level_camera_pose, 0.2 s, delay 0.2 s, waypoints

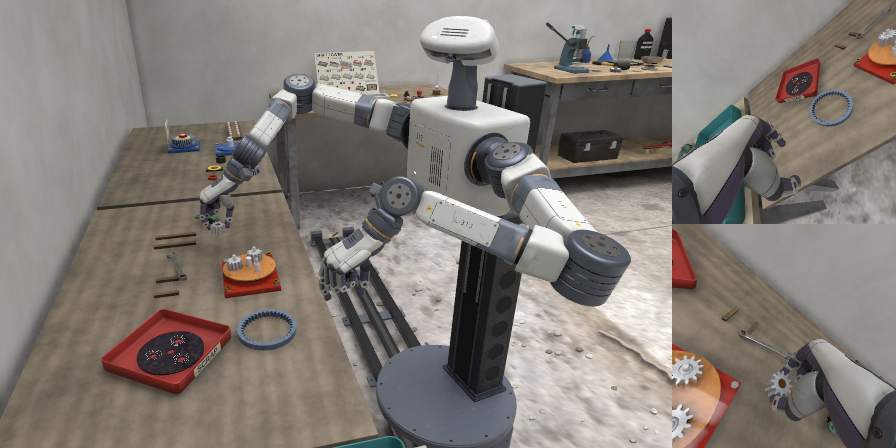R -330 601 1244, 0 100 0, -98 0 -22, 19, tips 15 23 124, 15 68 125, 7 45 63, -10 43 56, -22 42 51. L 11 542 819, 0 100 1, 97 0 23, 32, tips 15 -15 124, 15 -79 125, 6 -43 74, -10 -41 66, -21 -39 60. Base. Camera 705, 0 44 90, 100 1 0
R418650561500600500402500478019t500500500i500500500m500500500r500500500l500500500 L503635455500600501597500523032t500500500i500500500m500500500r500500500l500500500 B500500500

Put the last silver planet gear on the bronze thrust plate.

R438650539500600500402500480005t501517496i502484496m500499501r500501499 L503636455499600501597500523033m500500499
